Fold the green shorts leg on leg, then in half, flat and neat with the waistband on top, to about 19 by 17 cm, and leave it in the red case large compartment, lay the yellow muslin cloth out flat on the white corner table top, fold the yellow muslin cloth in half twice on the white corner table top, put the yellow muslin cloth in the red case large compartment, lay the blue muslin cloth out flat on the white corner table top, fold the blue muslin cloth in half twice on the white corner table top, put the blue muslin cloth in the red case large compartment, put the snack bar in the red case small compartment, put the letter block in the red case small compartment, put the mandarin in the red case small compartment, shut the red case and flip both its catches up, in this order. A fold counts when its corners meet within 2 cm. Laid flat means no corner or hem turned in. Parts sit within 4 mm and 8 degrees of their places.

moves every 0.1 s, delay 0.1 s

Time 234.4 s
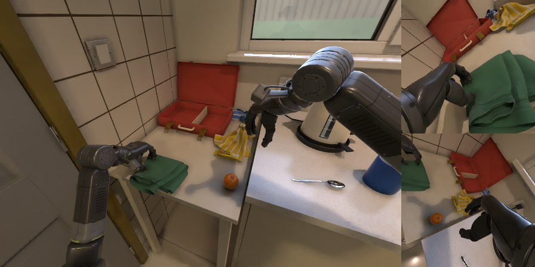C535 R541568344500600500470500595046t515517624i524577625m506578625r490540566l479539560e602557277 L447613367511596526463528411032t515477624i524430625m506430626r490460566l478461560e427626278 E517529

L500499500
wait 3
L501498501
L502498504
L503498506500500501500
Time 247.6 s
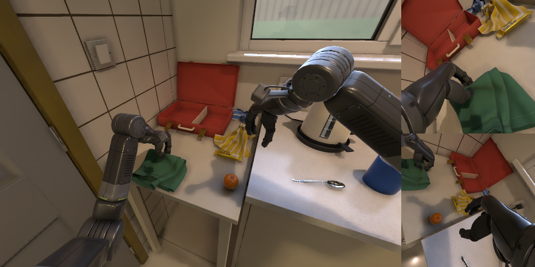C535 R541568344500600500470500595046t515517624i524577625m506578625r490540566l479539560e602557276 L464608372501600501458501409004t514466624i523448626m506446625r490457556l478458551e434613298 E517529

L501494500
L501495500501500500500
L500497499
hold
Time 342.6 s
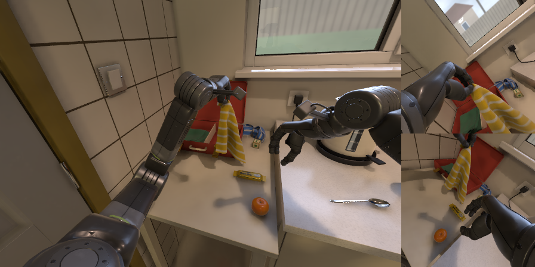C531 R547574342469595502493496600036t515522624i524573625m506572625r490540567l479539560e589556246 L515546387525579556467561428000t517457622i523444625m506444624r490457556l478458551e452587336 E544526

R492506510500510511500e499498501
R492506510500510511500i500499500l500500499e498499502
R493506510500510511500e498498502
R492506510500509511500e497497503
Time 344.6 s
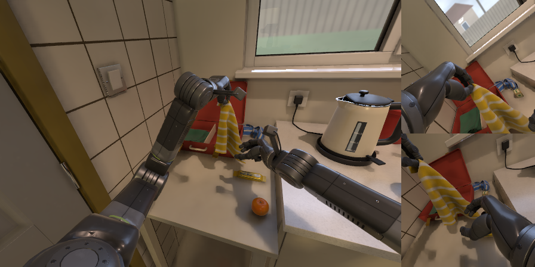C530 R526590369429549551558499581036t515521624i524572625m506572625r490540567l478539559e580570254 L516547390525579556467561428000t517457622i523444625m506444624r490457556l478458551e452589339 E544526

R493503504503505505500e490513504
R497501502502503503500e494507502
hold
hold
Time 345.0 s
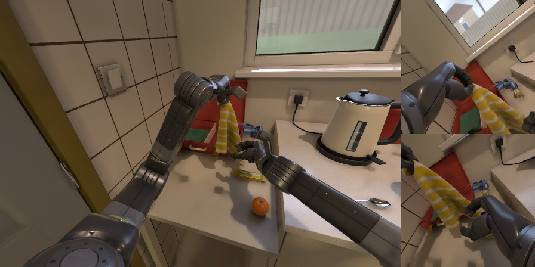C530 R527591373430542557563500578036t515521624i524572625m506572625r490540567l478539559e581574256 L519547391525579556467561428000t517457622i523444625m506444624r490457556l478458551e456589340 E544526

hold
hold
R498499499
R496499501
R493499503
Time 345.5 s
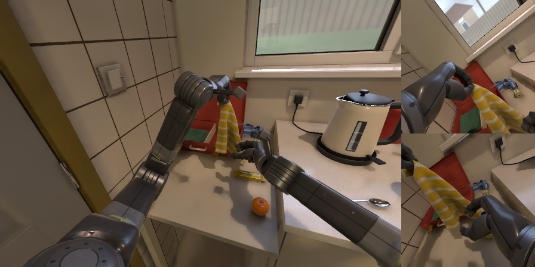C530 R524595374430542557563500577036t515521624i524572625m506572625r490540567l478539559e577578257 L516551392525579556467561428000t517457622i523444625m506444624r490457556l478458551e453593341 E544526

R492500505
R490500506
R490500506
R490499505
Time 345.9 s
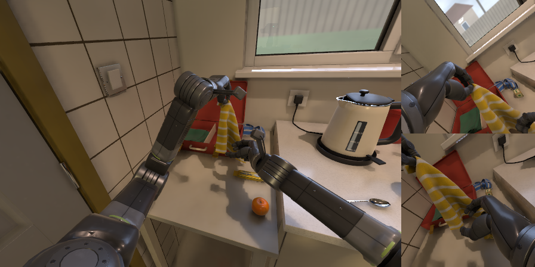C530 R523592376430542557563500578036t515521624i524572625m506572625r490540567l478539559e576574259 L519547391525579556467561428000t517457622i523444625m506444624r490457556l478458551e456589340 E544526

R491500505
R491500506
R491500506
R492499504
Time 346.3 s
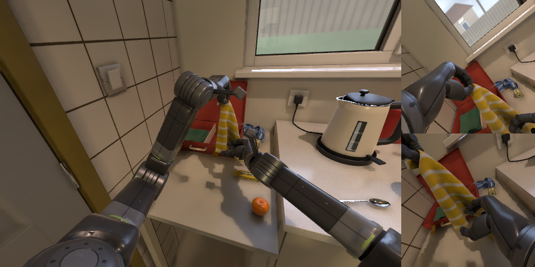C530 R519592379429542557563500578036t515521624i524572625m506572625r490540567l478539559e571574261 L519547391525579556467561428000t517457622i523444625m506444624r490457556l478458551e456589340 E544526

R495499502
hold
R500499499
hold
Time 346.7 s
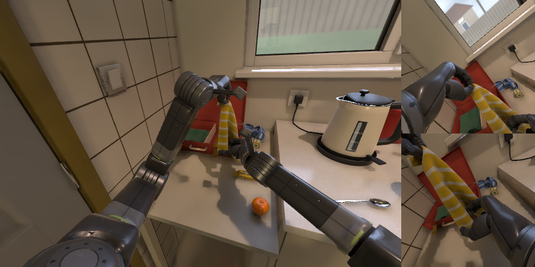C530 R518592380430542557563500578036t515521624i524572625m506572625r490540567l478539559e569574262 L519547391525579556467561428000t517457622i523444625m506444624r490457556l478458551e456589340 E544526

hold
hold
hold
hold
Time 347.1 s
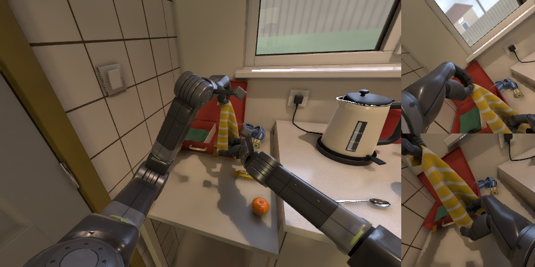C530 R518592380430542557563500578036t515521624i524572625m506572625r490540567l478539559e569574262 L519547391525579556467561428000t517457622i523444625m506444624r490457556l478458551e456589340 E544526

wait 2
Rt500502500i500498500m500498500
Rt500504500i500496500m500495500
Rt500504500i500496500
Rt500504500i500496500m500497500
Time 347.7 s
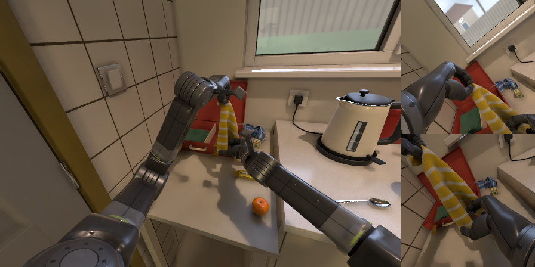C530 R518592380430542557563500578030t515524624i524569625m506569625r490540567l478539559e569574262 L519547391525579556467561428000t517457622i523444625m506444624r490457556l478458551e456589340 E544526

Rt500505499m500498499r500500499
Rt501512497i499495499m500495498r500500497l501500498
Rt501516496i499493498m500492498
Ri499494498r500500497l501501497
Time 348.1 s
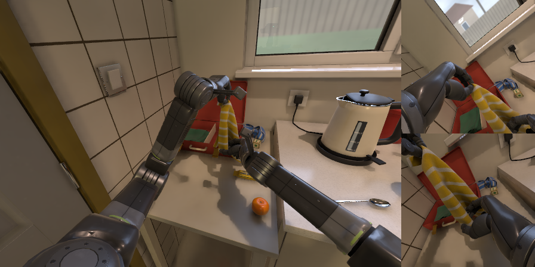C530 R518592380430542557563500578015t516534622i523564625m506564624r490540565l479539558e569574262 L519547391525579556467561428000t517457622i523444625m506444624r490457556l478458551e456589340 E544526

Rt500508498i500495499m500495499r500500497
Rt500504499i500496500m500496499r500500497l500500498
Rr500500497l500500498
Rt500504499i500496499m500497499r500500497l500500498
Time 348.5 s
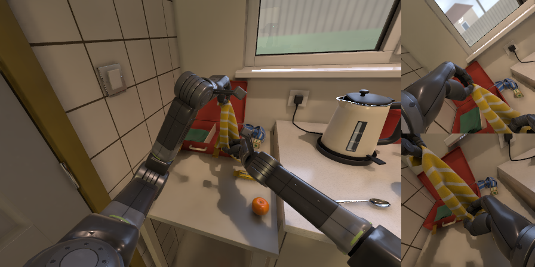C530 R518592380430542557563500578000t516543620i523558624m506557623r490540561l479540555e569574262 L519547391525579556467561428000t517457622i523444625m506444624r490457556l478458551e456589340 E544526

Rm500496500l500501498
Rt500505498i500496499r500501497l500501498
Rt500506498i499496499m499496499l500501498
Ri499495499m499496498
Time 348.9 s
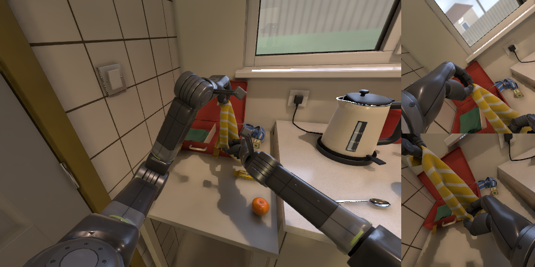C530 R518592380430542557563500578000t516543621i523557624m506556623r491541557l478541552e569574262 L519547391525579556467561428000t517457622i523444625m506444624r490457556l478458551e456589340 E544526

Rr499501499l500501499
Rt501507498
Rm500496499r499501499
Rr500502499
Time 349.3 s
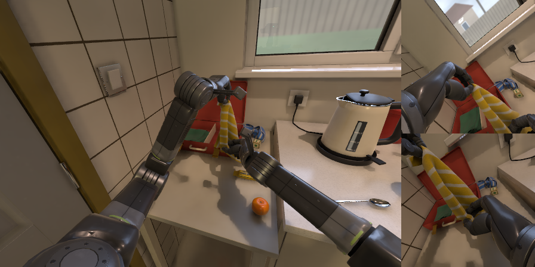C530 R518592380430542557563500578000t516543621i523556624m506555623r490543556l478542551e569574262 L519547391525579556467561428000t517457622i523444625m506444624r490457556l478458551e456589340 E544526

Ri499494498
Rt500508497m500496498
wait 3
R504498497500499498500e502493501 L500499498500499500500
R508497496500498496500e506488500
R514495495500497494500 L499498497
R517494494499496492500m500495498 L498498497499499500500
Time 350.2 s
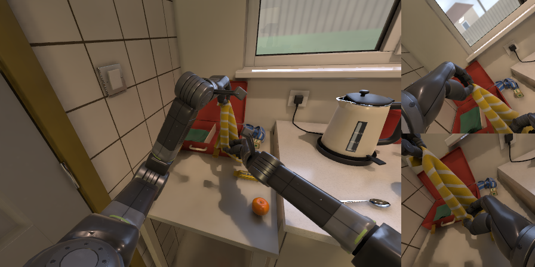C530 R520592379430545556562498579000t516543621i523556624m506555623r490543556l478542551e572571261 L519548391525579556468561428000t517457622i523444625m506444624r490457556l478458551e456589340 E544526

R520492494499496491500 L497498497
R520491493499495490500 L497498497498499501500
R519490492499495489500 L496499496
R519489491499494489500e512485495 L495499496498499501500
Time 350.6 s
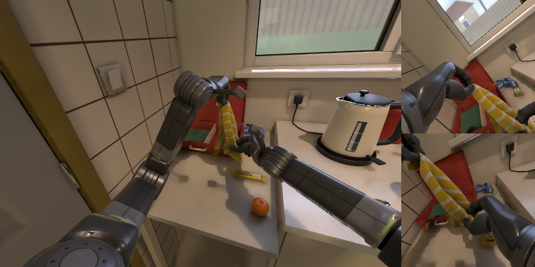C530 R528590377433555551556491582000t516543621i523556624m506554624r490543556l478542551e578562260 L518548390523580555469560426000t517457622i523444625m506444624r490457556l478458551e456588340 E544526

R519489491499495489500 L494500496
R518488490499495489500 L494500496499499500500
R517486490499495488500 L493502496499499501500
R517485490499495488500 L492503495498499501500
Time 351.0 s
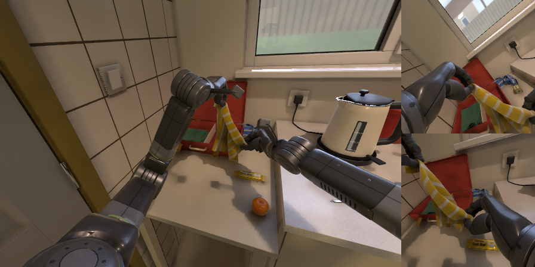C530 R533590375440565546548484586000t516543621i523556624m506554624r490543556l478542551e579560258 L513552390523581554469558425000t517457622i523444625m506444624r490457556l478458551e451592341 E544526

R515484491500495488500 L493504495498499501500
R514483492500495487500e505492497 L494504496
R514481492500496487500i499494498e505493496 L494504496499499501500
R513480493501496486500e503488497 L493504496498499501500
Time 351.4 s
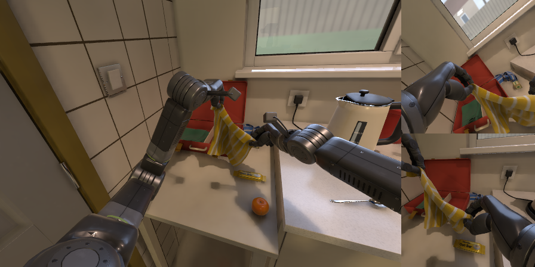C530 R539585372449576541539477589000t516543621i523556624m506554624r490543556l478542551e582555256 L510554389521583552469556423000t517457622i523444625m506444624r490457556l478458551e449593341 E544526

R511478494502497486500 L493504496
R509478494502497486500 L494505496498499500500
R506477494502497487500 L495506496
R504477495502497487500 L495505496498498501500
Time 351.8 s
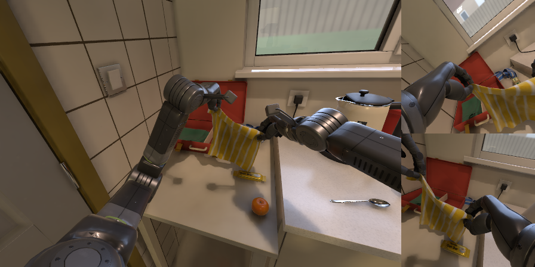C530 R544577370463583541530469590000t516543621i523556624m506554624r490543556l478542551e583548254 L507557388520584550470554421000t517457622i523444625m506444624r490457556l478458551e447595340 E544526

R502477496502498488500 L495504496
R501476496502499488500 L495504496499498501500
R500476497502499488500 L496505496498498501500
R499478497502499489500 L496504496
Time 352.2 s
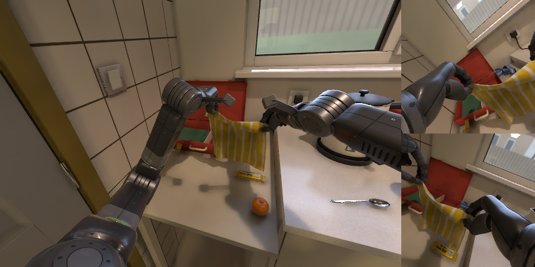C530 R546568369477587542521462590000t516543621i523556624m506554624r490543556l478542551e582541253 L505560387518585549471552420000t517457622i523444625m506444624r490457556l478458551e446596339 E544526

R499482497502499492500e494485499 L498503496
R500486497502499494500 L498502497499499500500
R500492498
hold
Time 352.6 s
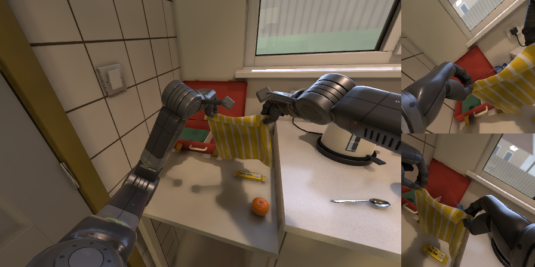C530 R546557367486589544515458589000t516543621i523556624m506554624r490543556l478542551e580532251 L503557384516587547472550418000t517457622i523444625m506444624r490457556l478458551e445592337 E544526

hold
hold
hold
hold
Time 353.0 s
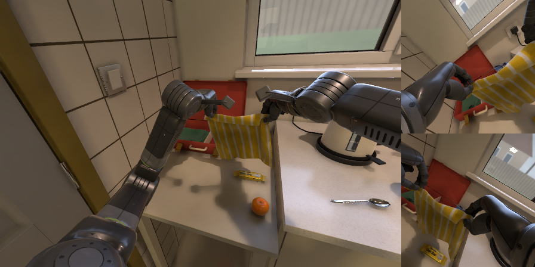C530 R546561369486589544515458589000t516543621i523556624m506554624r490543556l478542551e580537253 L504561386516587547472550418000t517457622i523444625m506444624r490457556l478458551e445596339 E544526

hold
hold
hold
hold
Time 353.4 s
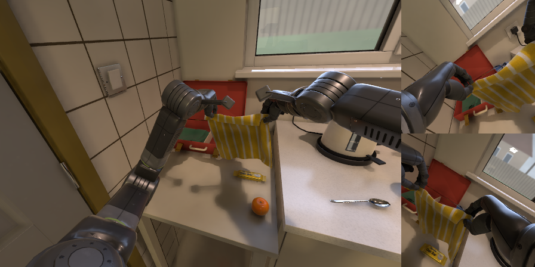C530 R546557367486589544515458589000t516543621i523556624m506554624r490543556l478542551e580532251 L503557384516587547472550418000t517457622i523444625m506444624r490457556l478458551e445592337 E544526

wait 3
R501498498 L501498498
R503498497 L503498498 B500500501
R504498497 L504498498501501500500 B500500503
R505499496500501500500 L506499497 B500501505
R506499495 L507499497500501500500 B500501506
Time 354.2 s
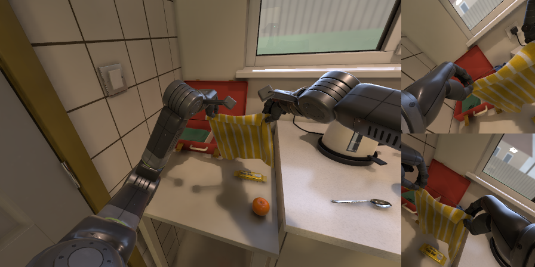C530 R546557367486589544515458589000t516543621i523556624m506554624r490543556l478542551e581532251 L504557384516586548472550418000t517457622i523444625m506444624r490457556l478458551e445592337 E544526

R508499495500502499500 L509498497500502500500 B500501507
R510499494 L511498497500502500500 B500501508
R512499493500502500500 L513498496500502500500 B500501510
R513499492500503500500 L514499496500502500500 B500501511
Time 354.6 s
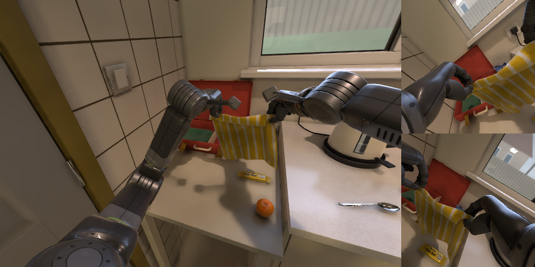C530 R553557366487589544517458589000t516543621i523556624m506554624r490543556l478542551e587532250 L511557384517587547470550419000t517457622i523444625m506444624r490457556l478458551e451592338 E544526

R513499492500503500500 L516498496500503500500 B500501512
R515498491500503500500 L517498496500503500500 B500501513
R516498490500503500500 L519498495500503500500 B500501514
R518498489500503500500e510498490 L520499494501504500500 B500501516
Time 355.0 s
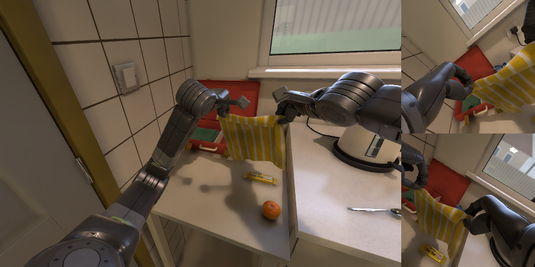C530 R559558365488589545519458589000t516543621i523556624m506554624r490543556l478542551e592533249 L518558384518587546468550419000t517457622i523444625m506444624r490457556l478458551e456592339 E544526

R519498488500503500500e510497490 L521499494501504499500 B499502517
R520499488500504500500e510498490 L522499493500504499500 B499502517
R520499487500504500500e511498488 L523497493500504500500 B500502518
R522499486500504500500e512499487 L525499492500504500500 B500502520
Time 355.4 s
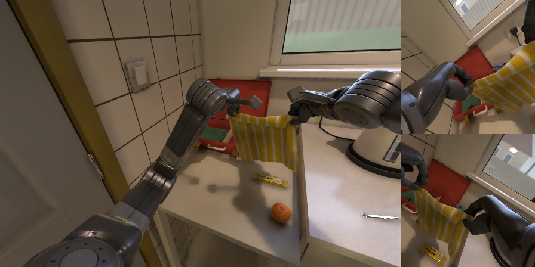C530 R566558361490589545523458588000t516543621i523556624m506554624r490543556l478542551e596531245 L526557382521587546464550421000t517457622i523444625m506444624r490457556l478458551e462592339 E544526

R523498485500504500500e512498486 L527499492500504500500 B500502521
R522499484500505500500e512499486 L527499490500505500500 B500502521
R523499484500505500500e511498486 L527498490501505500500 B500502521
R524499483500505500500 L527498489501505499500 B500502522
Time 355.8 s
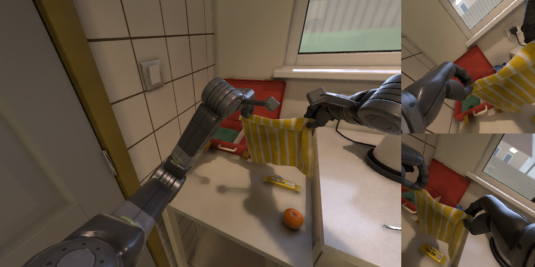C530 R575559354494589546530458586000t516543621i523556624m506554624r490543556l478542551e600532237 L536559378524586544459550424000t517457622i523444625m506444624r490457556l478458551e467592338 E544526

R524499482500505500500 L529499488500505500500 B500502523
R525498481500505500500 L530498488500505500500 B500503524
R525498480500505500500 L530498487500505500500 B499503524
R524499479500505500500 L529499486500505499500 B499502525
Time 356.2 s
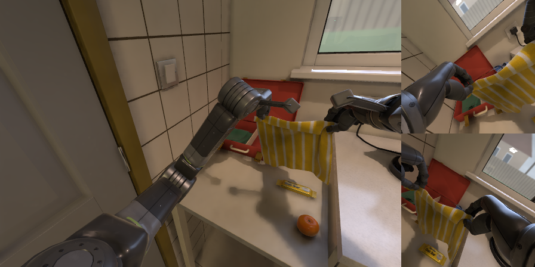C530 R585560349496589546535458583000t516543621i523556624m506554624r490543556l478542551e605533232 L548560376527587542454550427000t517457622i523444625m506444624r490457556l478458551e475593338 E544526

R524499478500505500500e511499481 L529498485500505499500 B500502525
R525499477500505500500e510497479 L530498484500506500500 B500503525
R525499478500505500500 L530499485500506500500 B500503525
R523499478500506500500 L529501485500506500500 B500502525
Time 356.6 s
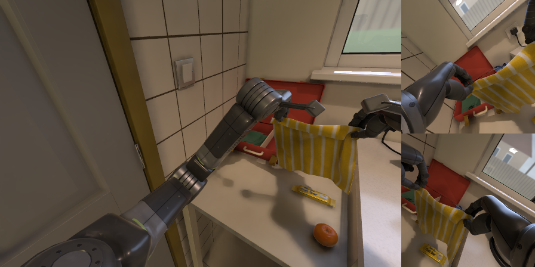C530 R594561340500588547541458581000t516543621i523556624m506554624r490543556l478542551e609533223 L559561369530587540448550430000t517457622i523444625m506444624r490457556l478458551e483592336 E544526

R523498477500506500500 L529498483501505499500 B500502525
R523499476500505500500 L528498482501505500500 B500503524
R522499476500505500500 L527498482500505500500 B500503525
R521499477500505500500e506498479 L527498483500506500500 B499502525
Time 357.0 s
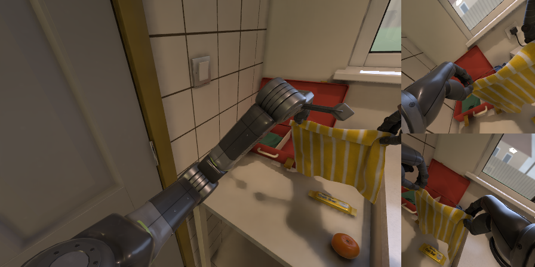C530 R604554333504588547548457577000t516543621i523556624m506554624r490543556l478542551e613527215 L572554365533586538443550435000t517457622i523444625m506444624r490457556l478458551e491584335 E544526

R520499477499505500500e505497479 L527499482500506499500 B499502525
R520498476500505500500 L526499481500505499500 B500503524
R519499476500505500500 L525499482500505500500 B500503523
R518500477500505500500 L524499483500505500500 B500502523
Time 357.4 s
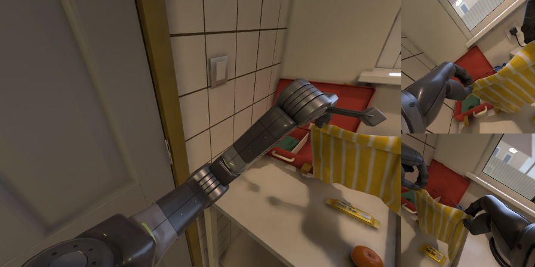C530 R617555321507588546553457573000t516543621i523556624m506554624r490543556l478542551e619529204 L587555355536586535438550439000t517457622i523444625m506444624r490457556l478458551e502584329 E544526

R517499477499505500500 L522499482500505500500e513494494 B500502522
R516498477500505500500 L522499481500505499500 B500502521
R515499478500505500500 L520499482500505499500 B500502521
R513499479500504500500 L519498483500504500500 B500502520
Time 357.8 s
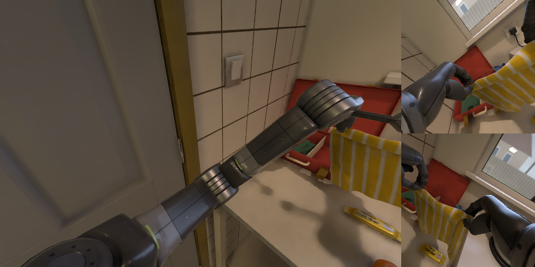C529 R620557314510588546558458570000t516543621i523556624m506554624r490543556l478542551e618532197 L592557350538586533435550443000t517457622i523444625m506444624r490457556l478458551e503584327 E544526

R513498480500504500500 L518498484500504500500 B499502519
R512498481500504500500e500499485 L517499484500504500500 B499502519
R510498481500504499500 L515499484500504499500 B500502518
R509499482499503499500 L514498486500503499500 B500501516
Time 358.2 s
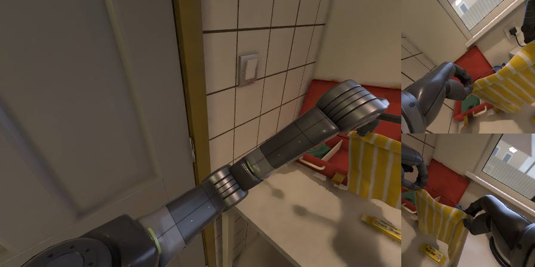C529 R626557306513588545562457566000t516543621i523556624m506554624r490543556l478542551e619533190 L600557343540586531432550447000t517457622i523444625m506444624r490457556l478458551e508582324 E544526

R509499484499503500500 L514499487500503500500 B500501515
R509499484500503500500 L513499487500503500500 B500502514
R507498485500503500500 L511499487500503500500 B500502513
R505498487500503500500 L508499490500503500500 B500501512
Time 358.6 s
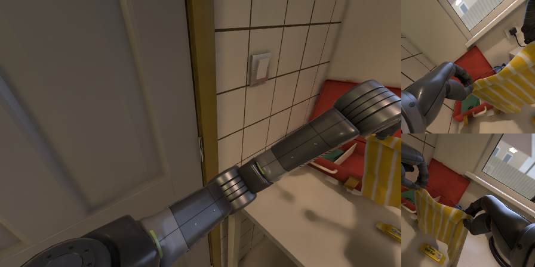C530 R631559298515589544565458563000t516543621i523556624m506554624r490543556l478542551e618536183 L607559337541587528429550451000t517457622i523444625m506444624r490457556l478458551e512583322 E544526

R504498489 L508498490 B500501511
R505499490500502500500 L507499491500502499500 B500501509
R504499491500502500500 L506499492500502499500 B500501508
R503499492 L504499494 B500500507
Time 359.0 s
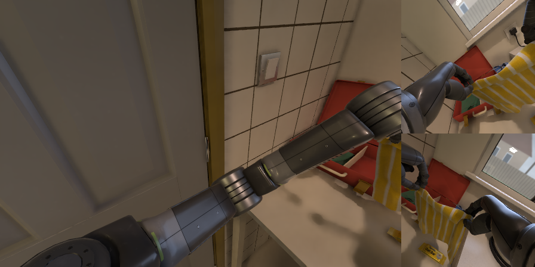C530 R632559291516588544567458561000t516543621i523556624m506554624r490543556l478542551e616537177 L610559331543586527427550453000t517457622i523444625m506444624r490457556l478458551e514583318 E544526

R501498494500501500500 L503498495500501500500 B500500505
R501499496 L502498496 B500500504
R500498497
L500499499
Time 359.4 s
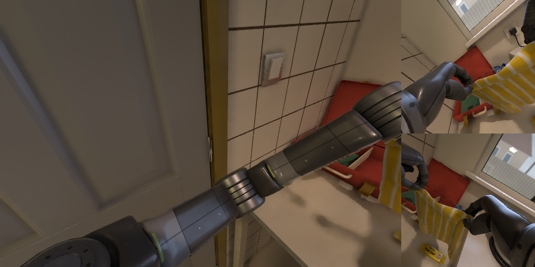C530 R634559289517589543568458560000t516543621i523556624m506554624r490543556l478542551e616538175 L612559329543586526427550454000t517457622i523444625m506444624r490457556l478458551e515582317 E544526

hold
hold
R499499500
hold
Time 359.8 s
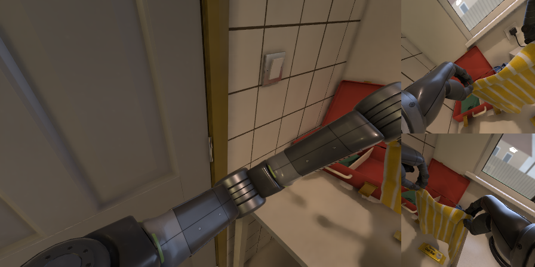C530 R634559288517589543568458560000t516543621i523556624m506554624r490543556l478542551e616538174 L613559328543586526427550454000t517457622i523444625m506444624r490457556l478458551e516582317 E544526

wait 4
R498499500 L498500500
R498500500e500498500 Le498499499
Re499495500 L499500500e496496498
Re499491499 Le495494496
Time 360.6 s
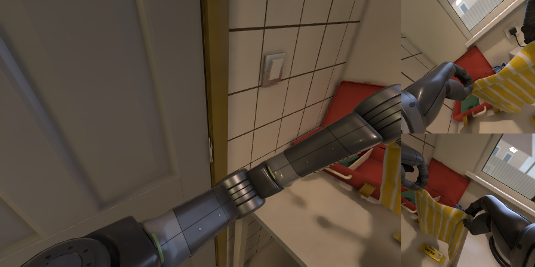C530 R634560289517588543568458560000t516543621i523556624m506554624r490543556l478542551e616537174 L613560328543586526427550454000t517457622i523444625m506444624r490457556l478458551e515582317 E544526

Re499490499 Le493494496
Re498488500 Le492492495
Re498486500 Le491490495
Re498485500 Le491490495
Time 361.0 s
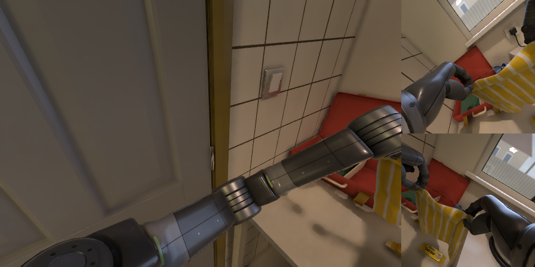C530 R640568290517589543568458560000t516543621i523556624m506554624r490543556l478542551e622541175 L618568329543586527427550454000t517457622i523444625m506444624r490457556l478458551e518587315 E544526

R499500500e499487500 Le491490495
Re499487500 Le491490494
Re499486500 Le492488494
Re499487500 L498499500e493489495
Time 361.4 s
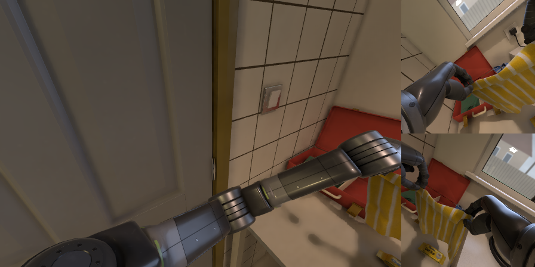C528 R641576297517589543569458559000t516543621i523556624m506554624r490543556l478542551e621542183 L620576337543586526426550455000t517457622i523444625m506444624r490457556l478458551e516590323 E544526

R498498500e499490501 Le494491496
Re499492501 L498499500e495493497
Re500493500 L498497500e497494498
R498498500 Le498496499
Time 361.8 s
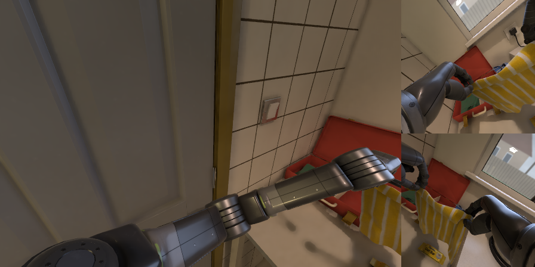C527 R642584294517589543569458559000t516543621i523556624m506554624r490543556l478542551e621547180 L621584334543586526426550455000t517457622i523444625m506444624r490457556l478458551e514596319 E544526

hold
hold
hold
hold
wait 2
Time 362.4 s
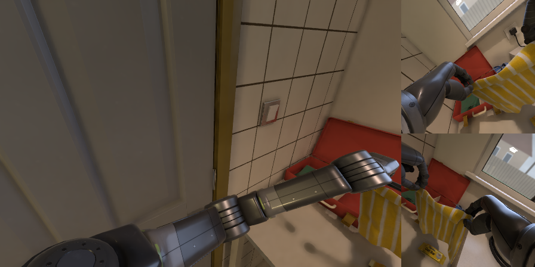C527 R642586295517589543569458559000t516543621i523556624m506554624r490543556l478542551e621548180 L621586335543586526426550455000t517457622i523444625m506444624r490457556l478458551e514597319 E544526

E490506
E465521
E431540
E401558
L499499500 E384567
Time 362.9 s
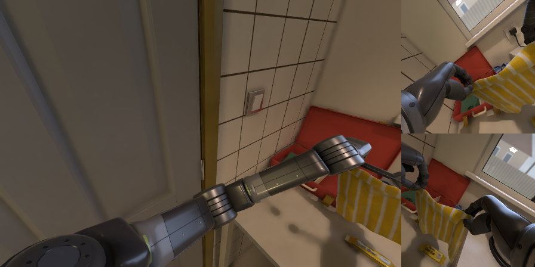C529 R635582308514589544564458564000t516543621i523556624m506554624r490543556l478542551e623545192 L611582346541586529430550449000t517457622i523444625m506444624r490457556l478458551e506593322 E534532

E386566
E407554
E442534
hold
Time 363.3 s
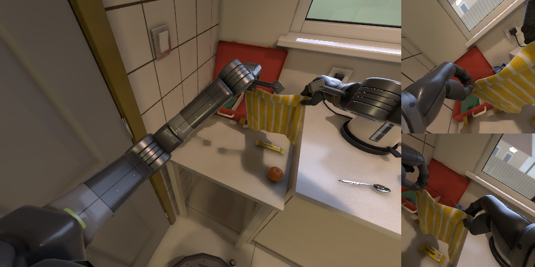C545 R584578364492589546527458587000t516543621i523556624m506554624r490543556l478542551e627540256 L545578386523586545462550423000t517457622i523444625m506444624r490457556l478458551e463589316 E508547

hold
hold
hold
hold
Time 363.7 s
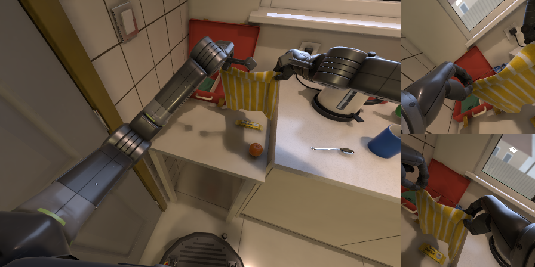C550 R566575375486589544515458589000t516543621i523556624m506554624r490543556l478542551e623538274 L524575392517586547472550418000t517457622i523444625m506444624r490457556l478458551e452586312 E504549

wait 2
Le510507495
Le521514490
Le528517486
Le529515485
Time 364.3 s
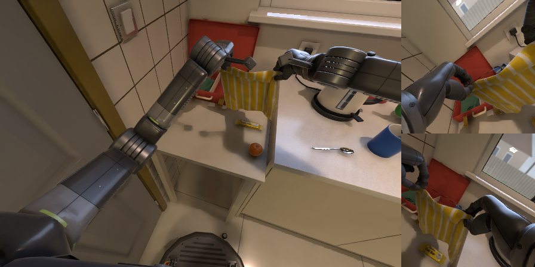C550 R566575375486589544515458589000t516543621i523556624m506554624r490543556l478542551e623538274 L524575392517586547472550418000t517457622i523444625m506444624r490457556l478458551e459590308 E504549

Le529512485
R499499499 Le524508487
hold
hold
